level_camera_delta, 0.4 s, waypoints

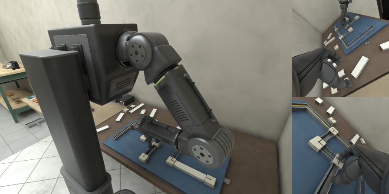R 13 550 605, -3 100 -3, 58 4 82, 47, tips 13 9 105, 20 69 104, 5 68 104, -8 33 55, -18 33 50. L -248 441 983, 0 100 0, -85 1 53, 50, tips 13 -8 105, 20 -71 105, 5 -70 105, -9 -34 56, -18 -33 50. Base. Camera 580, -2 42 91, 100 5 0

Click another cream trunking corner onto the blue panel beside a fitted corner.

R499509497497500501506t500497500i500505502m500506502r500500500l500500500 L501500501500500500501t500499499i500500500m500499500r500500500l501500499 B500500500
